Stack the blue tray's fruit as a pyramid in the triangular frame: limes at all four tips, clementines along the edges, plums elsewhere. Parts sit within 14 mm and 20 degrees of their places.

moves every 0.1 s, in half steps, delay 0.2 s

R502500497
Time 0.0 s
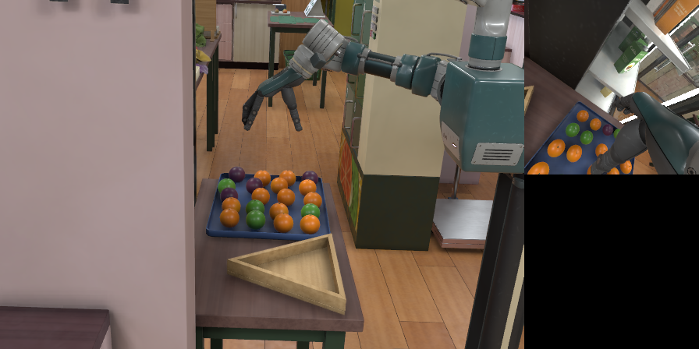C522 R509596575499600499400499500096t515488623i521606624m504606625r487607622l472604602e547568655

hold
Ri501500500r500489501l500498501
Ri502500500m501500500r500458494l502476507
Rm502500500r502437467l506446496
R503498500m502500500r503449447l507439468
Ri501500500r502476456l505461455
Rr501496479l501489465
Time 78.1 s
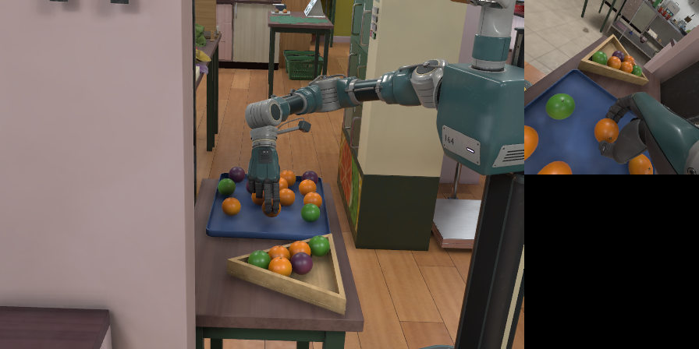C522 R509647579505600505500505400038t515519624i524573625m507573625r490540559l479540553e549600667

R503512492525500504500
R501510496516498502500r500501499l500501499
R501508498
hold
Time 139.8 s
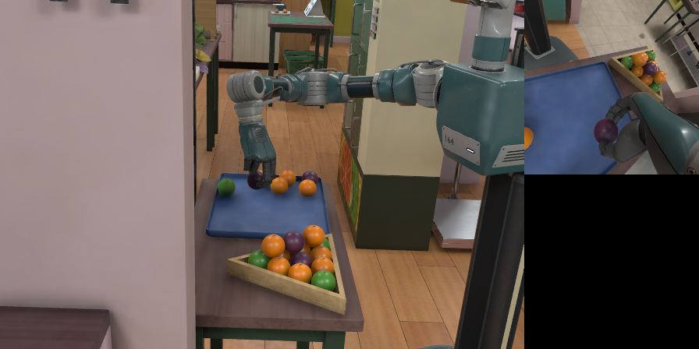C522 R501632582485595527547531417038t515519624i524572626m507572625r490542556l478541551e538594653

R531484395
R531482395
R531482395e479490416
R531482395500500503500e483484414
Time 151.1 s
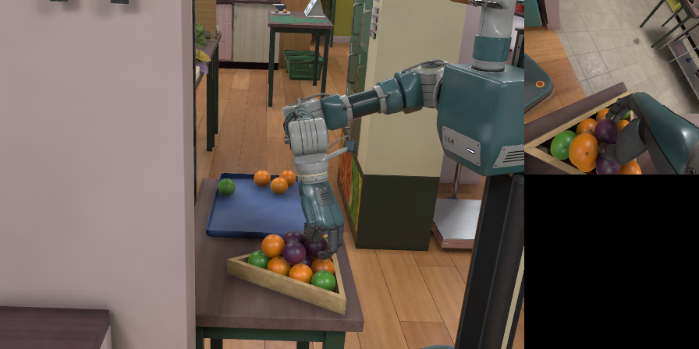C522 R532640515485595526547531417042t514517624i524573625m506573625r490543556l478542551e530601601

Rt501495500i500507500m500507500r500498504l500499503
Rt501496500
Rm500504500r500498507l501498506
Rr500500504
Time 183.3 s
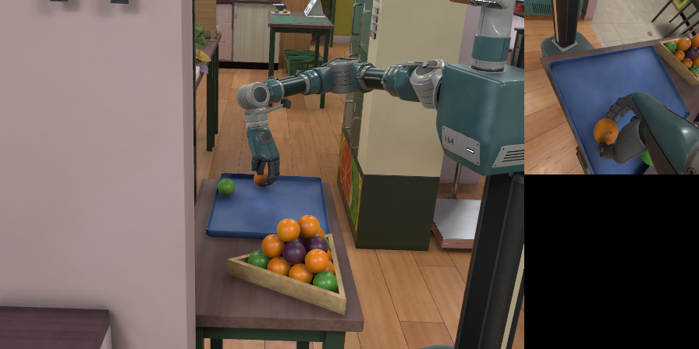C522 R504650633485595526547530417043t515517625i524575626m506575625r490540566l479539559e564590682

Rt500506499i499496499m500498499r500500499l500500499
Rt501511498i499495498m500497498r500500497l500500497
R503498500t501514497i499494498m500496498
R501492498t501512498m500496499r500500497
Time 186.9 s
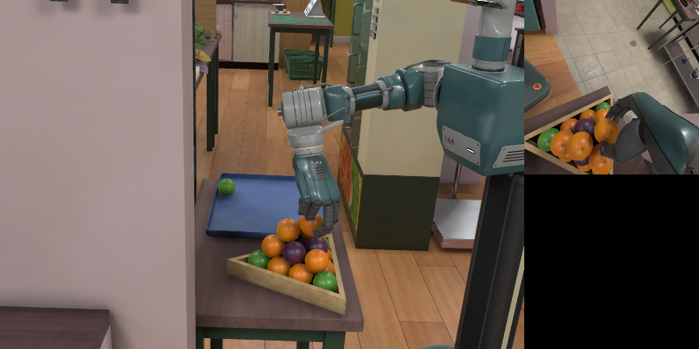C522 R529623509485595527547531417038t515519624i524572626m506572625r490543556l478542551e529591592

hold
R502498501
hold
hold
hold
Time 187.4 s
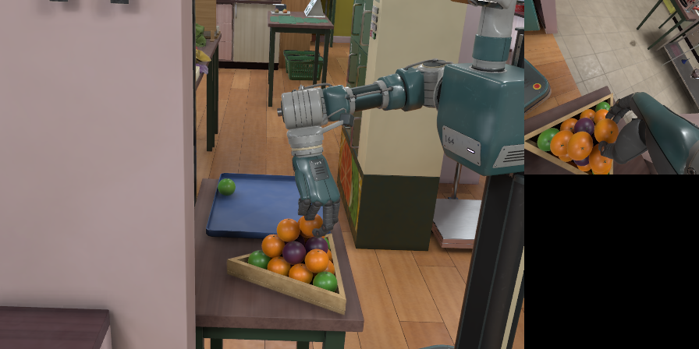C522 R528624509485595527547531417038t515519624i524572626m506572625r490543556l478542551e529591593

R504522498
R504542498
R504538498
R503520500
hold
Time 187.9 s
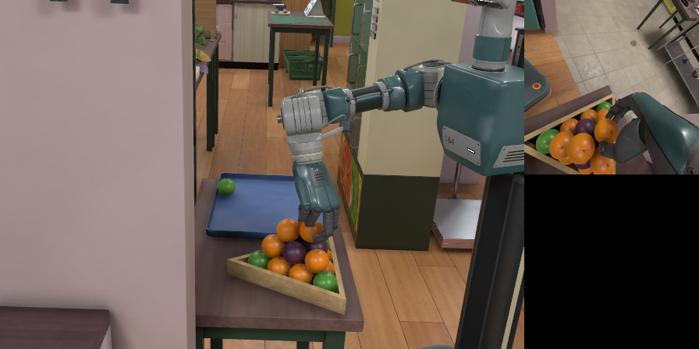C522 R529627509485595526547530417038t515519624i524572626m506572625r490543556l478542551e530594593

hold
hold
R502500497t500506499i500496499m500498499
Rt499500500i500499500m500499500
R505492496t500499500i500501500m500501500
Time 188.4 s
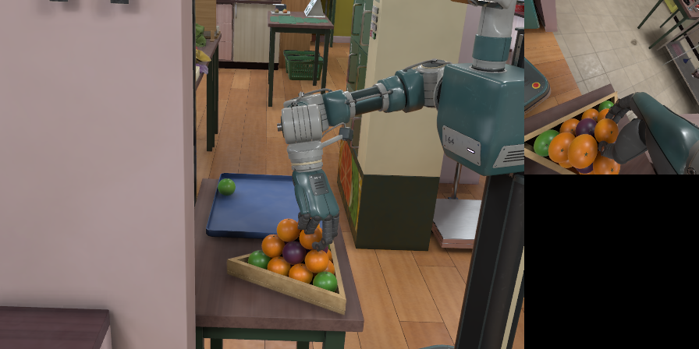C522 R529631509485595527547531417038t515519624i524572626m506572625r490543556l478542551e530595593

R505482496t500499500i500502500m500502500
R502464497t501499500i500503500m500503500
R499448504t500496500i500506500m500505500r500499502l500499501
R489438527500500500500t500495500i500508499m500507500r500497503
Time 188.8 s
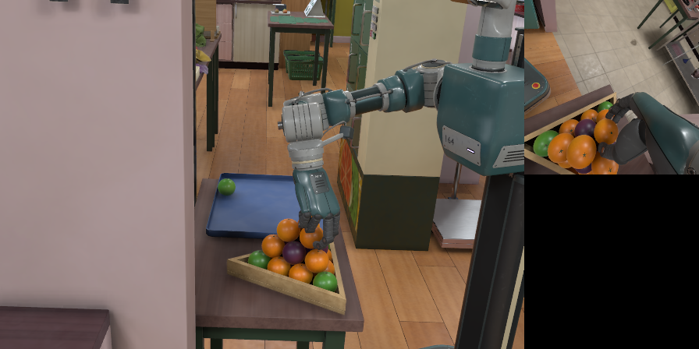C522 R529629508485595526547530417041t515517624i524573626m506573625r490543556l478542551e530594593

R476438554498500499500r500496505l500498505e486472545
R464466579497500498500i500503500r500499506l500499504e485488572
R460496591r500500505
R459516595498500499500l501500502
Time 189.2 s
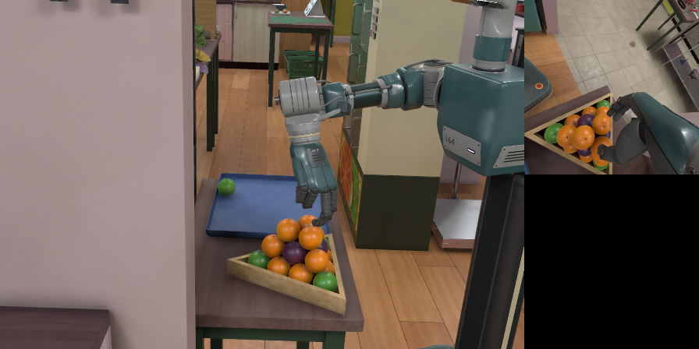C522 R526617514485595526547530417053t515513624i524580625m506580625r490540559l478540553e528589597

R461522593498500499500r500500502
R459524592r500500502l500500502
R459524592498500499500r500500502l500500502
R459524592
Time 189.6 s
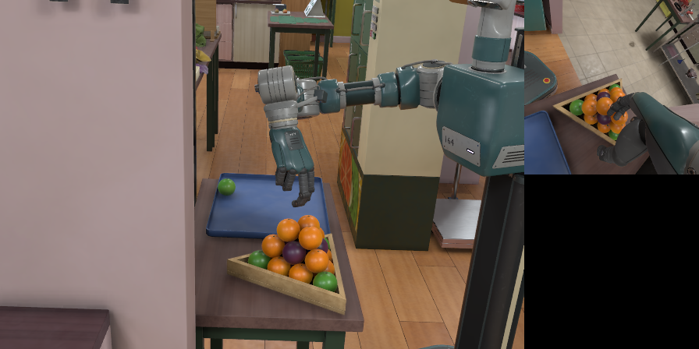C522 R517619535486596523548527416054t515512624i524581626m506581625r490540564l479540557e527592616

R459524592498500499500e517504576
R460522591l501500501
R459522592498500499500
R461524593
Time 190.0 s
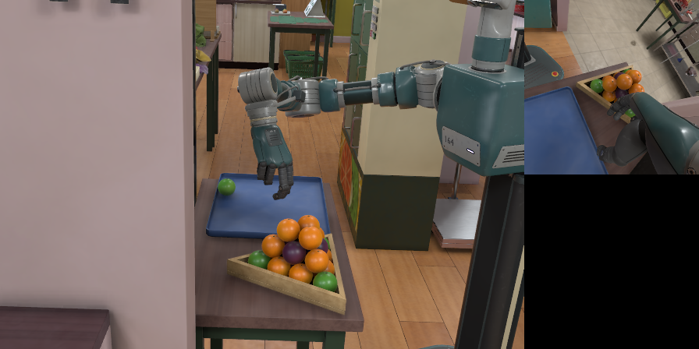C522 R509624553487597522548526416054t515512624i524581626m506581625r490540566l478539559e530595634

R459524592498500499500
R459524592498500499500
R459522592498500499500
R459522592
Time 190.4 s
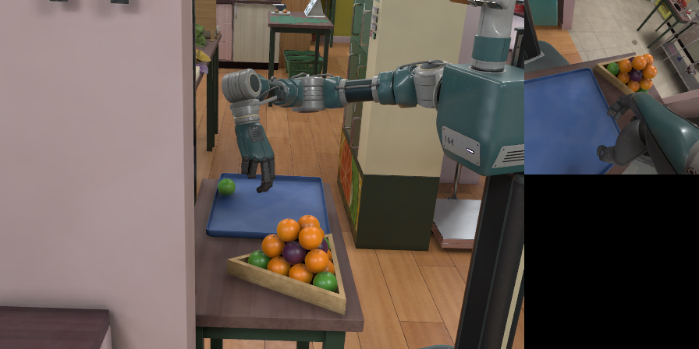C522 R498630576488597520548524416054t515512624i524581626m506581625r490540566l479539559e536596648

R459522592498500499500
R459524592e515494527
R461524589498500499500e511492521
R469524572
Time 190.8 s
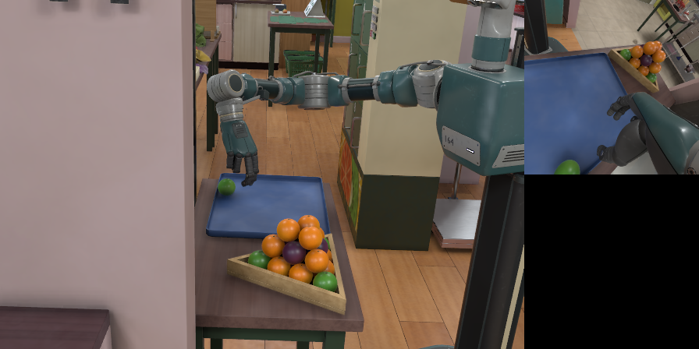C522 R489635596489598519549522415054t515512624i524581626m506581625r490540566l479539559e541596657

R478524551
R489514524
R498504506
hold
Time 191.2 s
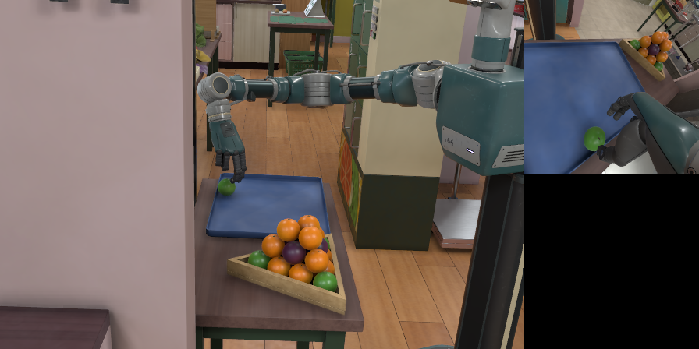C522 R482641613490598518549520415054t515512624i524581626m506581625r490540566l479539559e543596660

R504498498
R503502500t500503500i500497499m500498500
R500526503t500505500i500495499m500495500
R498548506t500505500i500495500
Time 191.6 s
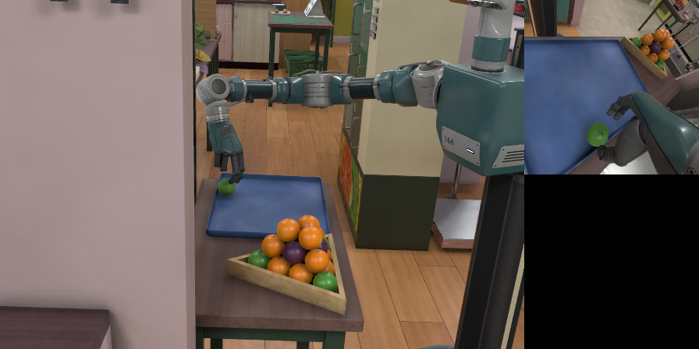C522 R481641614490598518549521415054t515512624i524581626m506581625r490540566l479539559e543596660

R497544508t500505500i500495500m500495500
R499526504t500504500i500496500m500495500
R502510501t500504500i500495500m500495500
R503502500t500499500i500501500m500495500
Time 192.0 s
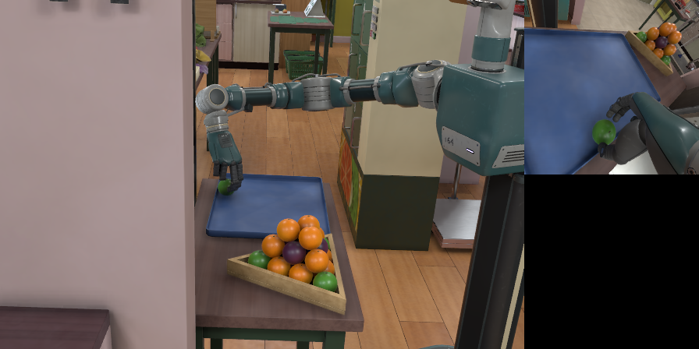C522 R480649615490598518549521415044t515517624i524576625m506576625r490540566l479539559e543599659

Rt500503500i499500500m500499500
Rt501508499i499498500m500499499r500500498l500500499
Rt501513498i499495499m500497499r500500497l500500497
hold
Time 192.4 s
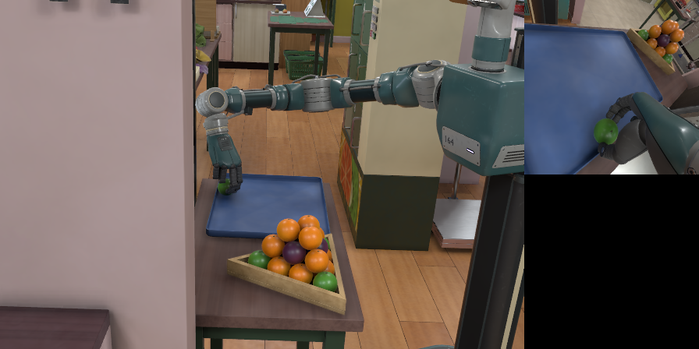C522 R480651615490598518549521415041t515517624i524574625m506572625r490540566l479539559e543599659

R503494500t501512498i500494499m500494499r500500497l501500497
R502486497r500500497
R505468491i500494499l500500498
R510450480r500500497l500500498
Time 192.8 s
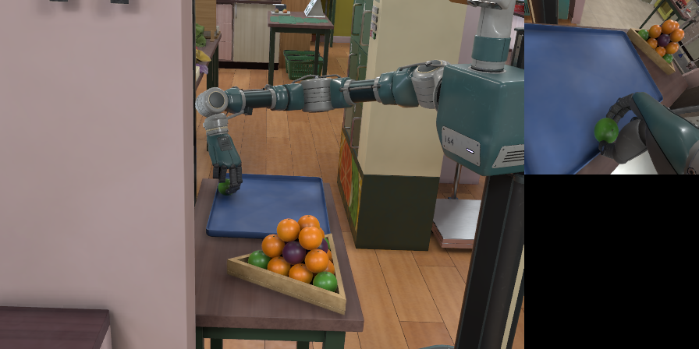C522 R480650615490598518549521415038t515520624i523573625m506573625r490540563l479540556e543599659

R523442454
R536442427r500501497l500501498
R541452411e486490482
R545464406e484492478
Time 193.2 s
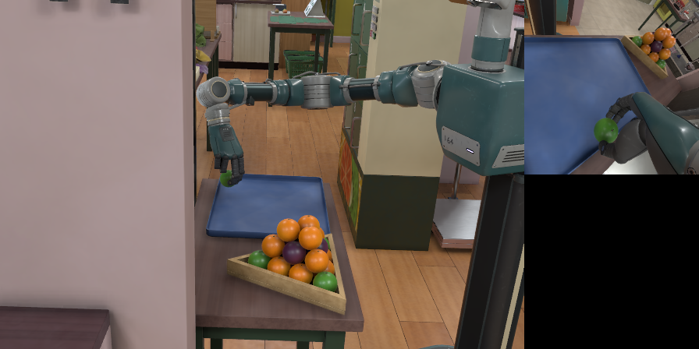C522 R481643612490598518549521415038t515520624i524573625m507572625r490540560l479540554e542597659

R546470404r500501498l500501498
R546470404
R546470404
R546470404r499502499
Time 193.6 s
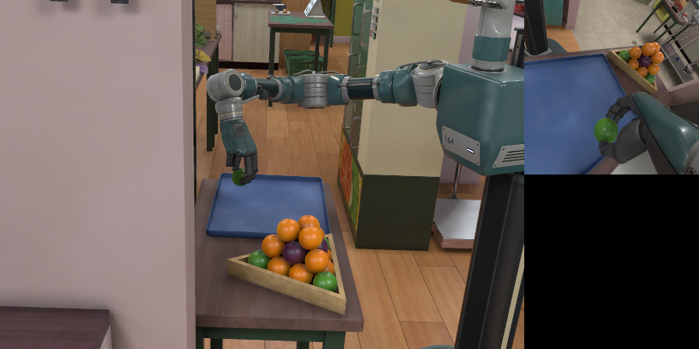C522 R490634593489598518549521415038t515520624i524573625m507572625r490541558l479541552e539596655

R546470404
R546470404
R545470403e476490439
R546470404e477486434
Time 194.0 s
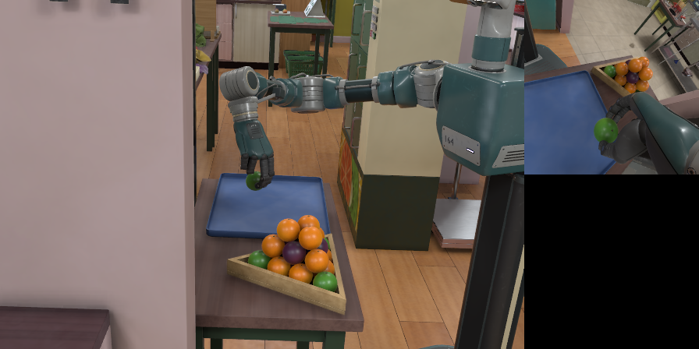C522 R501627569490598518549521415038t515520624i524573625m507572625r490543556l478541551e534596644

R546470404e481490433
R546470404e483488427
R546470404
R546470404
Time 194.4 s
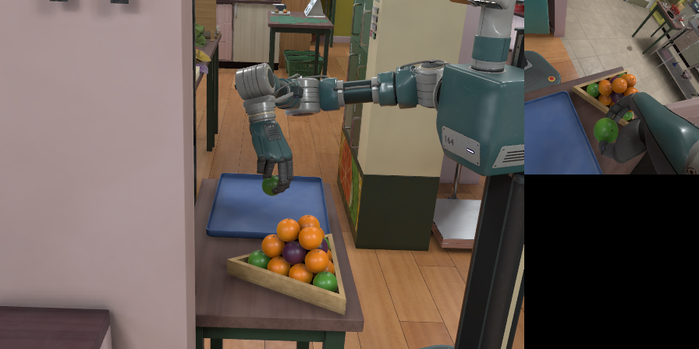C522 R509621551490598518549521415038t515520624i524573625m507572625r490543556l478541551e529594630

R546474404
R544478407
R536492424
R527506445
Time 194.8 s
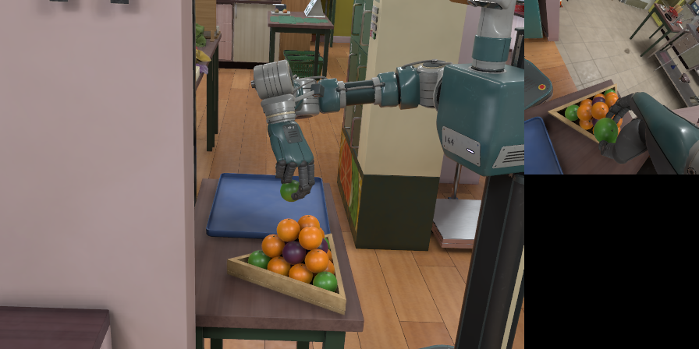C522 R520614527490598518549521415038t515520624i524573625m507572625r490543556l478541551e527590612

R516508472
hold
hold
R500522500
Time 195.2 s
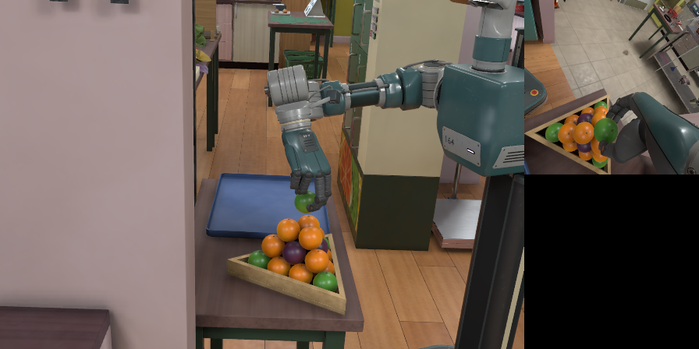C522 R525614515490598518549521415038t515520624i524573625m507572625r490543556l478542551e527590601

R498540496
R500536497e501510506
R501520498e500504503
hold
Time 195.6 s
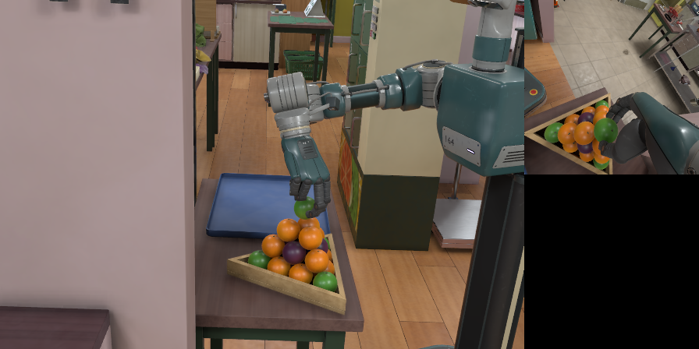C522 R525619515490598518549520415038t515520624i524573625m507572625r490543556l478541551e528592601

hold
hold
R503500500t500506499i499497499m500497499
Rt499500500i500499500m500499500
R504500498t500499500i500501500m500501500
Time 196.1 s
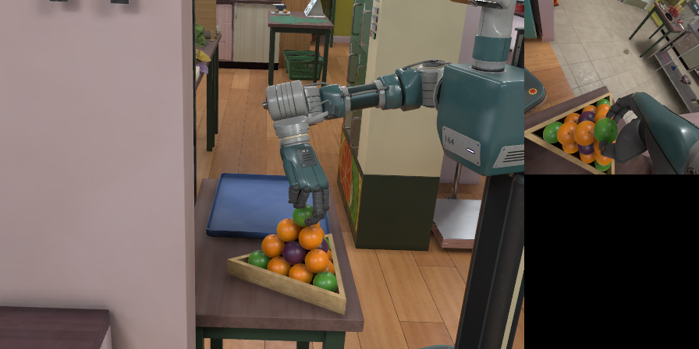C522 R525621515490598518549520415038t515520624i524573625m507572625r490543556l478541551e528593602

Rt500499500i500502500m500502500
Rt500498500i500503500m500503500
Rt500498500i500503500m500503500
Rt500491500i500508500m500509500r500498504l500500502
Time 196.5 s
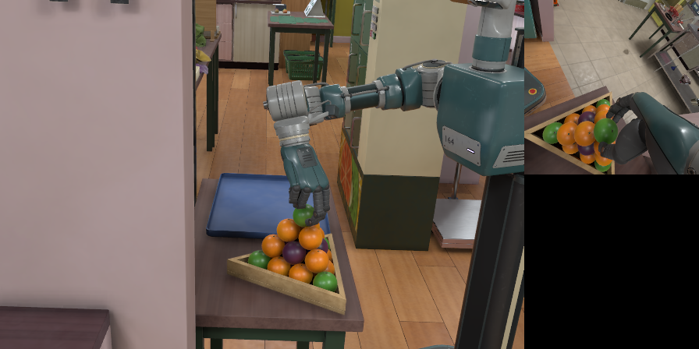C522 R525621515490598518549520415042t515517624i524575625m507574625r490543556l478541551e528593602

Rt500487500i500513500m500514500r500499504l500499503
Rt500487500i500514500m500514500r500498507l501498506
hold
Rr500500504l500500503
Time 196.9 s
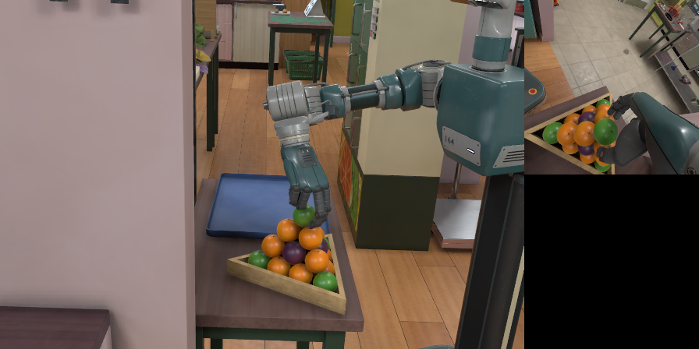C522 R525621515490598518549520415063t515507624i524585625m507586625r490542559l478541553e528593602

Rr500500502l500500502
R501496498r500500502l500500502
R501492498l501499502
R503478500
R503458500r500499501
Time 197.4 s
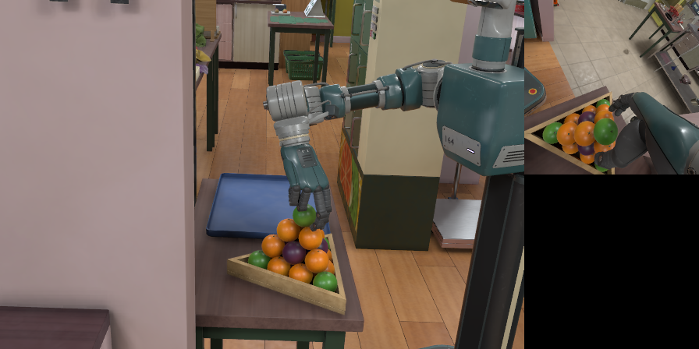C522 R525621515490598518549520415075t515501624i524592625m507591625r490541564l478540558e528593602

R509436502
R519418507
R541420519
R564442535
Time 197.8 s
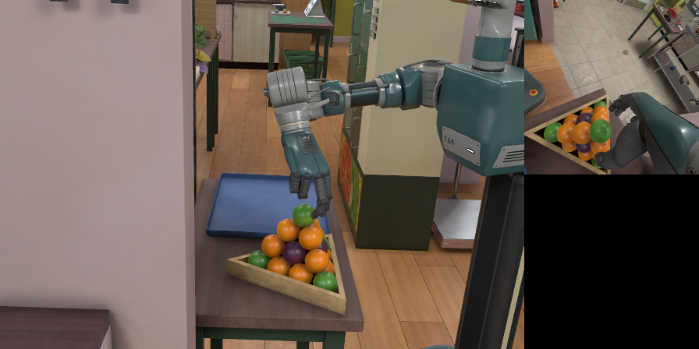C522 R525613515490598518549520415075t515501624i524592625m507591625r490540566l479539559e527588601

R572466541
R564482535e497494530
R544494521
R521498509
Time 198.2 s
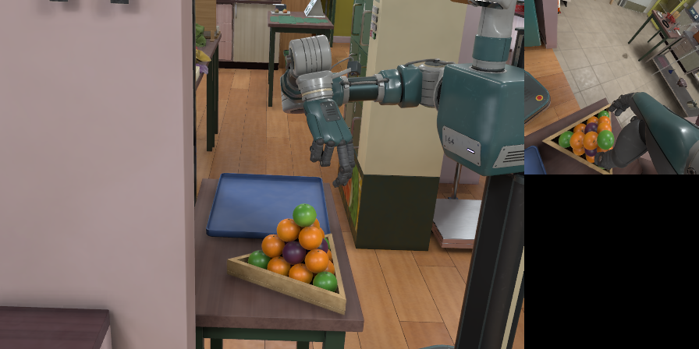C522 R535600520490598517549520415075t515501624i524592625m507591625r490540566l479539559e526584604

hold
hold
hold
hold
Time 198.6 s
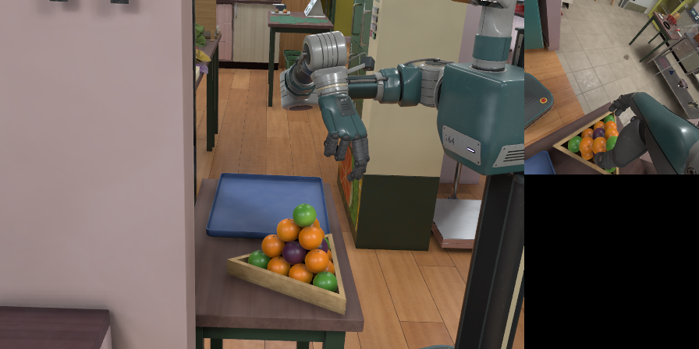C522 R542599525490598518549520415075t515501624i524592625m507591625r490540566l479539559e526583607

hold
hold
hold
hold
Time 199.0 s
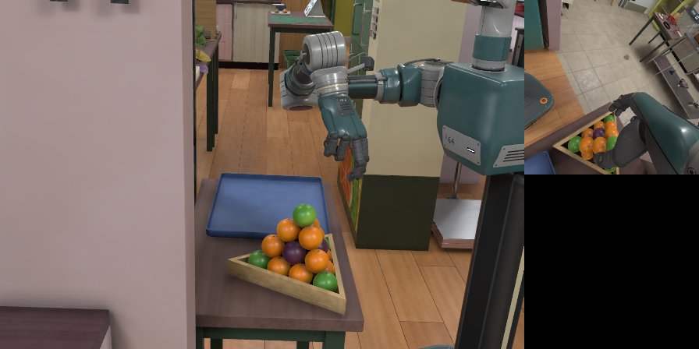C522 R542599525490598518549520415075t515501624i524592625m507591625r490540566l479539559e526583607

hold
hold
hold
hold
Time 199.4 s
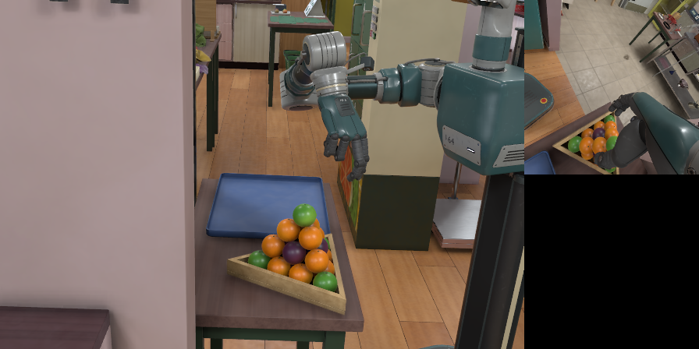C522 R542599524490598518549520415075t515501624i524592625m507591625r490540566l479539559e526583607

done
